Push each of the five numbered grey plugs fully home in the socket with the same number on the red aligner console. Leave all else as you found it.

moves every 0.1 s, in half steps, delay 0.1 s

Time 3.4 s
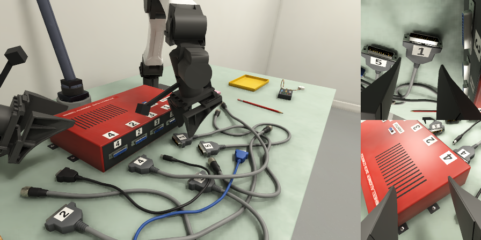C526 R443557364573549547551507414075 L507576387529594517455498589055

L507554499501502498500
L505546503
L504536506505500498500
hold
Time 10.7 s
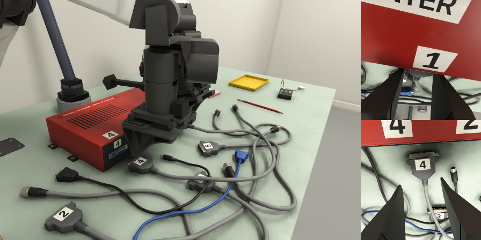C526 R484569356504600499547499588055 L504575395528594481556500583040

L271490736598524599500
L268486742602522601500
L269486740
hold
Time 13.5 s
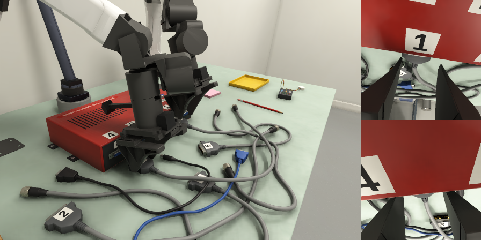C526 R484581358522597488554498584055 L507568397530593477559501581052

R504506500497502496460 L574432580468548470500
R500506500498502499460 L576446590470552467500
R500506500498502499490 L579446591466556465500
R500506500498502499490 L579440591463560461503
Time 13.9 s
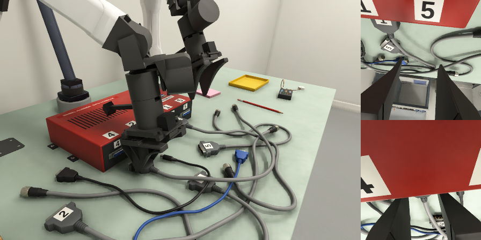C526 R485581358523597488554498584041 L517559409535586462570503572052

R500506500498502499490 L581434597460560460500
L581434601460556460503
L576442599467544463500
L567456590472532470500
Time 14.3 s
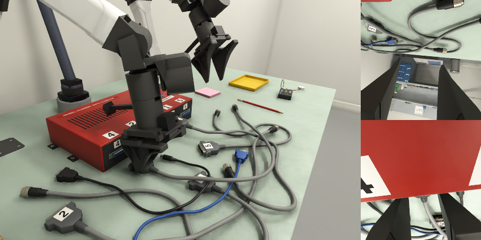C526 R485581358523597488555498584041 L529551425541573445580501560056

L545470561482524478500
L524484532
hold
L497496496494514495500
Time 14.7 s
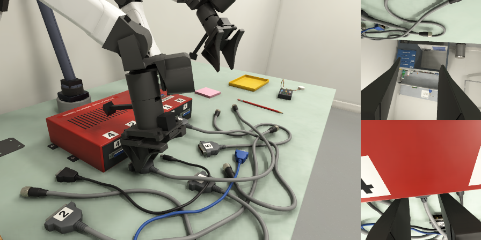C526 R485581358523597488555498584041 L537547436544565437583498556056

hold
hold
R500474496497500496500
R504446488496500496500
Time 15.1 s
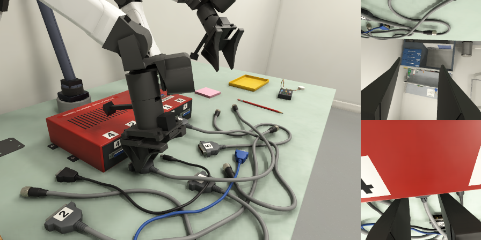C526 R485581358523597488555498584041 L537546435542563435585498552056

R504432475493500492500
R503426459490500488500
R497434452490500484500
R489454447488500483500
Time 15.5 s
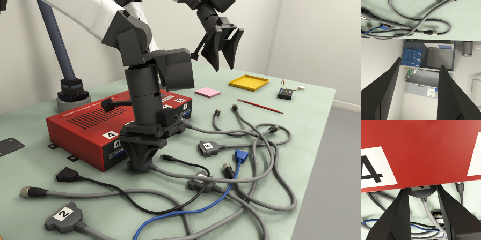C526 R484577356523596487555499584041 L537546435541563435585498552056

R482474455
R477492470492500494500
R481502484
hold
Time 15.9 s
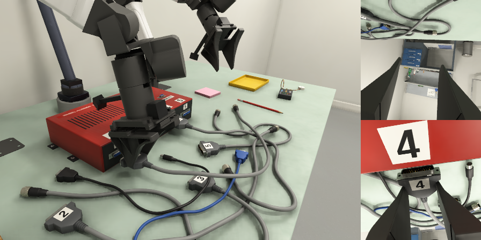C526 R481574351526595484555499583041 L537546435541563435585498552056

R503490490
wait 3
R500484509504504497500
R495482524511506501500
R491482531513506505500
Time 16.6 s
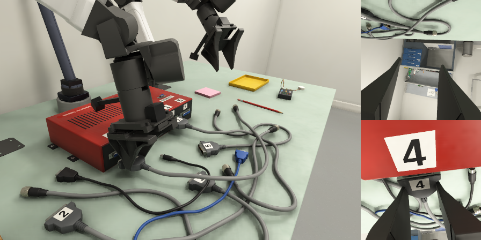C526 R481575351526595484555499584041 L537546435541563435585498552056

R486480536514506507500
R488480532513504506500
R490482529
R494484521508502502500
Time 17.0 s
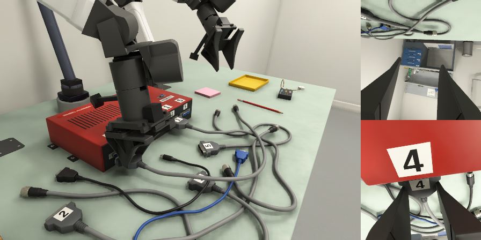C526 R479575354523597487556498583041 L537546435541563435585498552056

R496488516
hold
hold
hold
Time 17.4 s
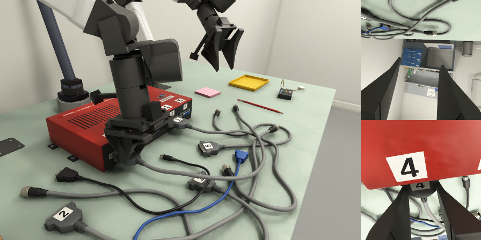C526 R478574356521597490557497582041 L537546435541563435585498552056

R504488506501500498500
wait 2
R509488500498502495500
R514488498495502493500
R511490496494502495500
R505494498495502497500
R496496498496502500500
R489498499496502503500
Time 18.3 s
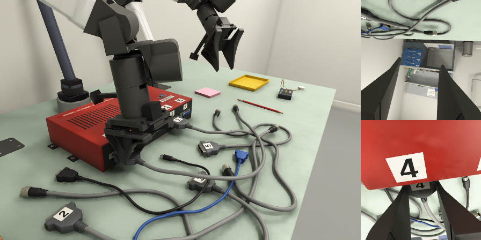C526 R478574356521597489557497582041 L537546435541563435585498552056

R487500500
R485502499498502504500
hold
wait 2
R489500504498502504500
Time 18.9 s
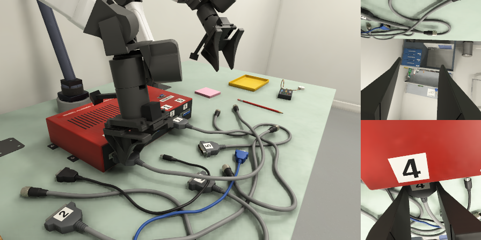C526 R477574355520597488557498582040 L537546435541563435585498552056

hold
R488502501
R488502501496502503500
hold
R487502500
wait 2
R439504532508498520500
R388504562520492535500
R336500585529490557500
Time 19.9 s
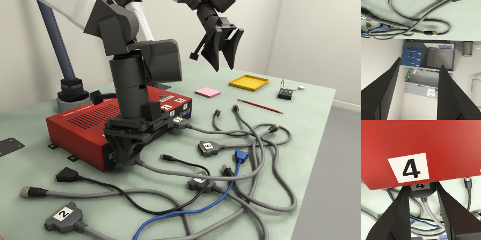C526 R477574355520597487557499582040 L537546435541563435585498552056

R283494606539490582500
R238480621549492607500
R199468635556492629500
R192464636559494633500
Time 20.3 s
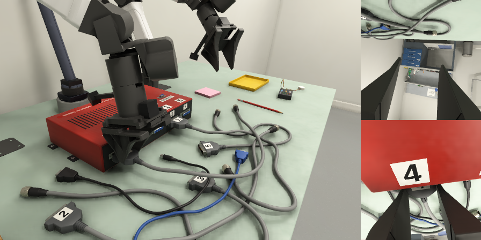C526 R476574357522597488556498583040 L537546435541563435585498552056

hold
hold
R212464626556494625500
R264476605545494601500
R323490581535494573500
R385494554522496545500
R446496527511498519500
R506482496499502493500
R556468472490506470500
R565464468488508467500
R566464471488506467500
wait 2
R532480489495502484500
R509492500500500496511
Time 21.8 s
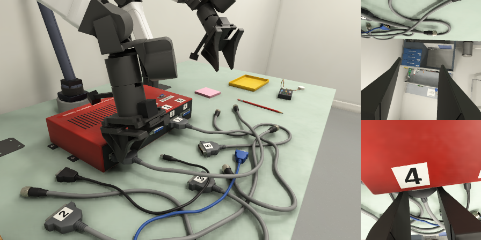C526 R476574356523596486557498582040 L537546435541563435585498552056

R504494502501500498500
R502496501
hold
R498490499
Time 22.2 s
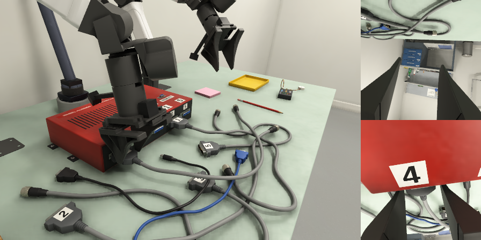C526 R477574356523596486557498582051 L537546435541563435585498552056

R497466496500500500500
R499444493499500502500
R514438485496500503500
R542442479495500502496
R577458472492500498500
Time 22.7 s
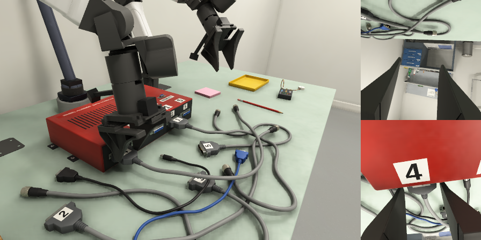C526 R476572356522597486557499582051 L537546435541563435585498552056

R600488465490502497500
R610518464489502499500
R609532465
R604532467491502500500
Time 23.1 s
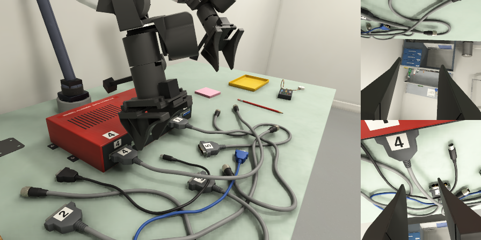C526 R489565353527595484558497582047 L537546435541563435585498552056

R596528470492500498500
R578522474492500498500
R555520480494500499500
R530516484
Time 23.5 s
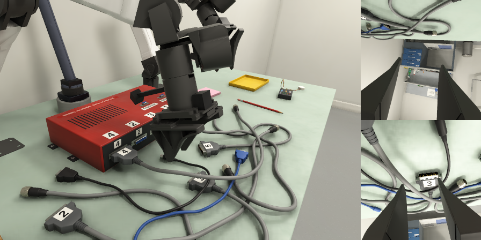C526 R503569350530594481558498581047 L537546435541563435585498552056

hold
hold
R501508489
hold
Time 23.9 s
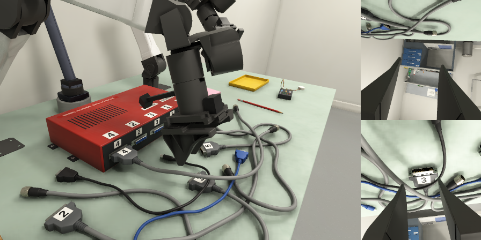C526 R507570350531593480558498581047 L537546435541563435585498552056

hold
R508508502498508495489
R514512512499514488485
R512542517501516489500
R505574516500514496504
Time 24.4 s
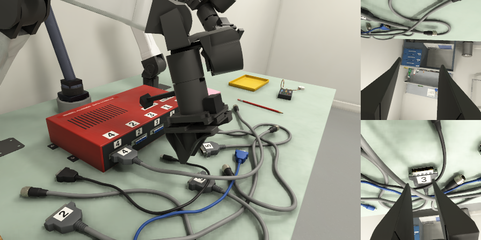C526 R508570350531593480559497580032 L537546435541563435585498552056

R498582513500510500500
R500572509499506502517
R503558504
R499548497498502504517
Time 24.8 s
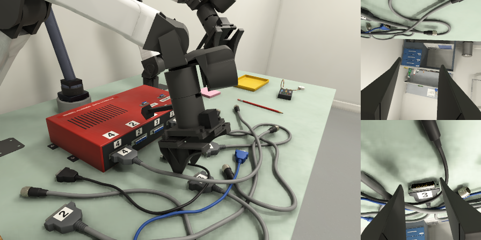C526 R507578352531593479562497578053 L537546435541563435585498552056

R508534488498502504500
R513524479498502504505
R515520474499500506500
R518518469500498509500
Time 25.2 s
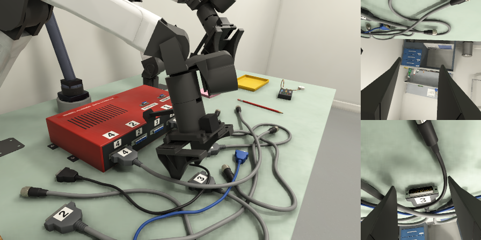C526 R508580352531593479563496578075 L537546435541563435585498552056

R526514462
R537514454500498504500
R547514447
R558512442
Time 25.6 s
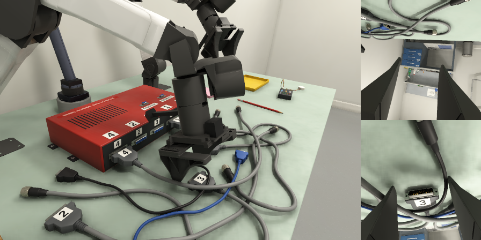C526 R508581351525595482563498578075 L537546435541563435585498552056

R565510441
R567506442493500487500
R558506447491500487500
hold
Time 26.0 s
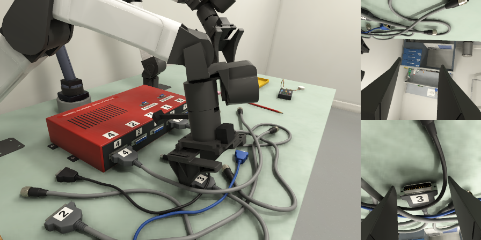C526 R512581348524596484563498578075 L537546435541563435585498552056

hold
hold
hold
hold
R509480491493502492500
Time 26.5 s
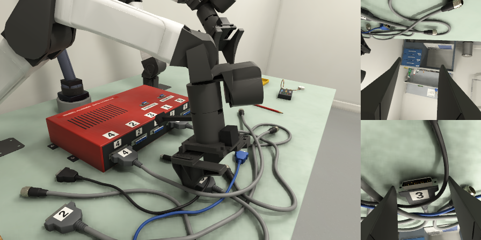C526 R513581347524596483563498578075 L537546435541563435585498552056

R488456510495504493494
R477444520
R470434525496504491480
R470434523496504489500
R478446521497504487488
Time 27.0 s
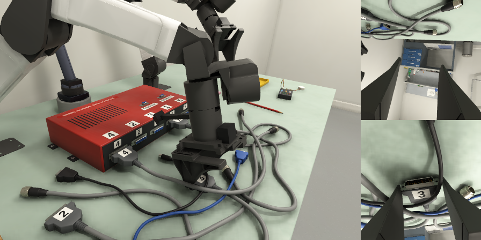C526 R512579349525595482563498578052 L537546435541563435585498552056

R486468515497502487500
R493490510
R497504505
R501512503
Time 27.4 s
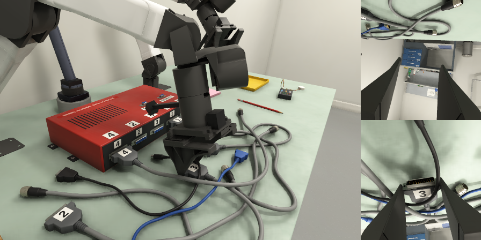C526 R508576351527595482563497578052 L537546435541563435585498552056

R504508502
R504498502497502492500
R506488501
hold
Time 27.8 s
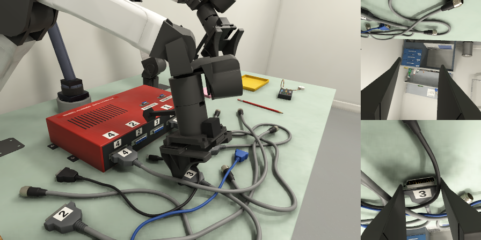C526 R507580351527595482563497578052 L537546435541563435585498552056

hold
hold
hold
R504488502498502495511
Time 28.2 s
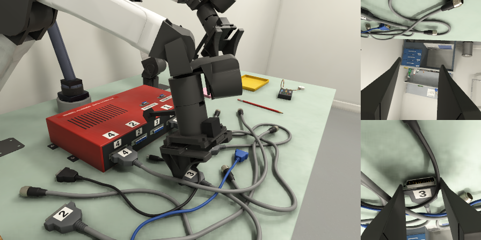C526 R507580351527595482563497578052 L537546435541563435585498552056

hold
R502486501
R499470502497502496500
R497444505497504496500
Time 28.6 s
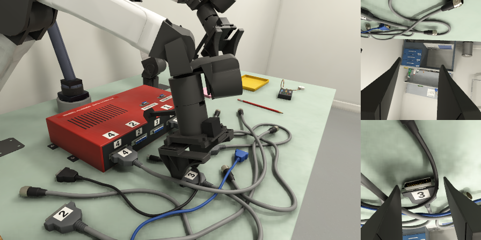C526 R507580351528594482563496578063 L537547435541563435585498552056

R495430506497506496500
R493420510498506495500
R487428513498506490500
R478450516498504490483
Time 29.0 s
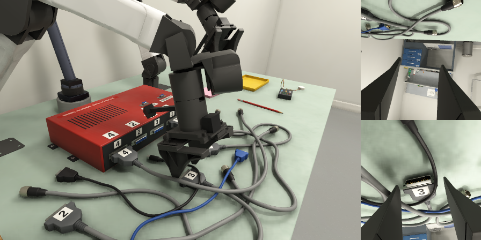C526 R507577352527595482564497577063 L537547435541563435585498552056

R474476516498502490500
R470504516498502495481
R477526511
R490534506
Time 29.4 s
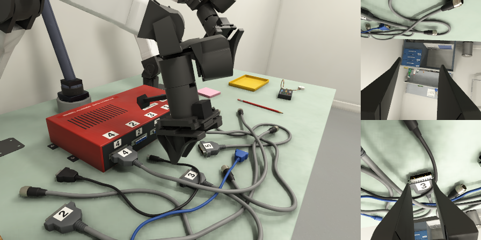C526 R502573354528594482564496576031 L537547435541563435585498552056

R499530502498502495500
R504522500498502495500
R506514501498500495500
R504510500
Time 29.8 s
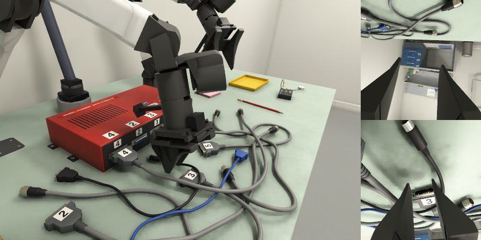C526 R500579354526595482564497576031 L537547435541563435585498552056

hold
R500506500498500499500
hold
hold
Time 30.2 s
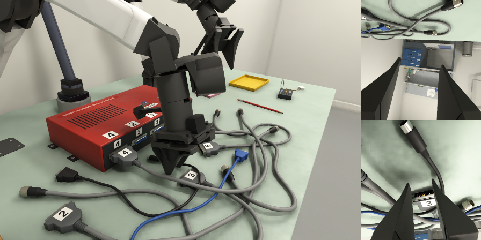C526 R501580354527595482564497576031 L537547435541563435585498552056

R510492498495494493516
R516484495492488489538
R519484489490484488500
R523486485490482488516
R533496474491484491500
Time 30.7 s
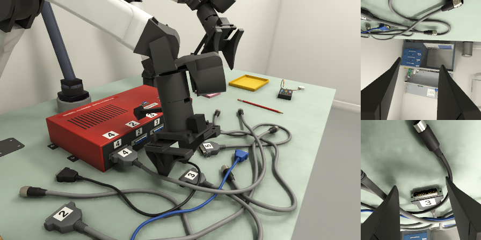C526 R501580354528594481563497578069 L537547435541563435585498552056

R545506464492488494500
R552510459495492497500
R561510455498496499500
R561512450
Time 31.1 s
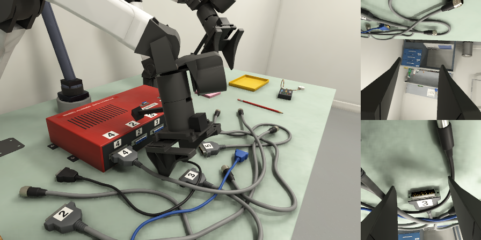C526 R502580353529594482558498581075 L537547435541563435585498552056

R550512454
R541510458
R542506461496498498500
hold
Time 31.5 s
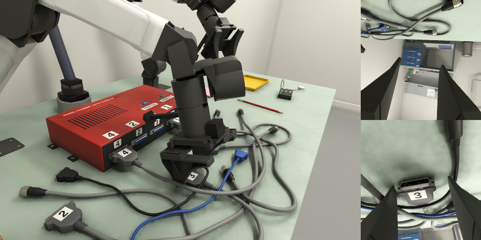C526 R509581350528594483558497581075 L537547435541563435585498552056

R528506467
R522506471496500496500
hold
hold
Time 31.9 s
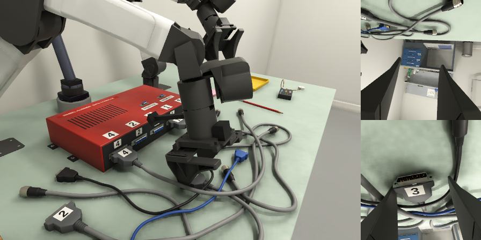C526 R511581349528595484558497581075 L537547435541563435585498552056

R523496463488500487500
R526488453485500481500
R526486448483498480500
R526488444
R531492442
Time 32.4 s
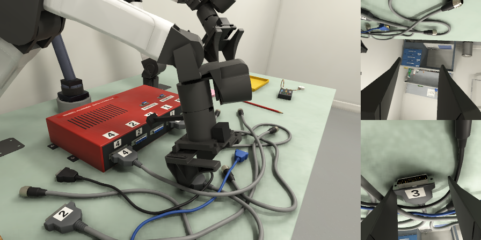C526 R511581348529594484557497582075 L537547435541563435585498552056

R536500442485502486500
R538502443
R540502444485504486460
R540500448485504486460
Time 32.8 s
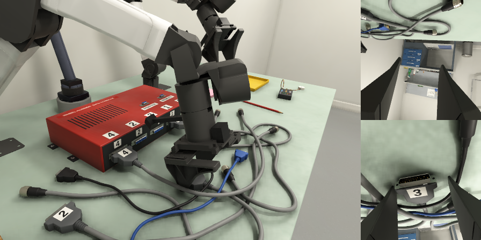C526 R511582348529594484557497582075 L537547435541563435585498552056

R540500448485504486460
R537500458488502487460
R535502466488502487490
R535502466488502487490
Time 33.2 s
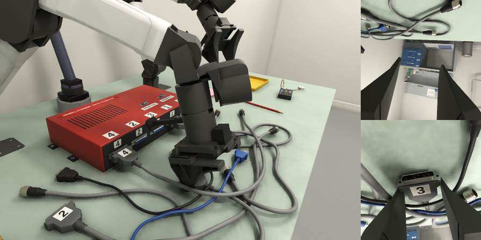C526 R511581345530594482557498582052 L537547435541563435585498552056

R535502466488502487490
hold
hold
hold
hold
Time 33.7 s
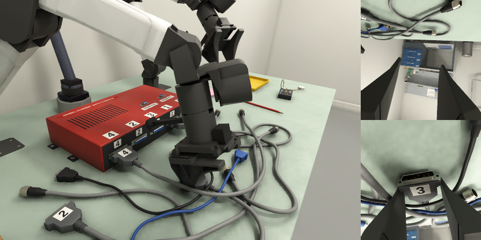C526 R511581345530594482557498582052 L537547435541563435585498552056

R541484463486504484510
R548468459484504478500
R552462455480506477500
R556460452480506474500
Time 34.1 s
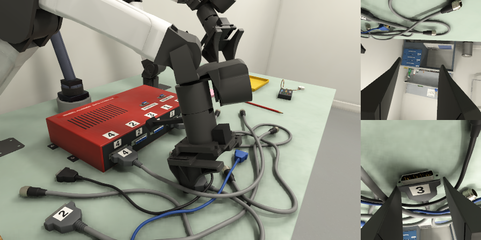C526 R511581345531593482557497582062 L537547435541563435585498552056

hold
hold
hold
R556464456
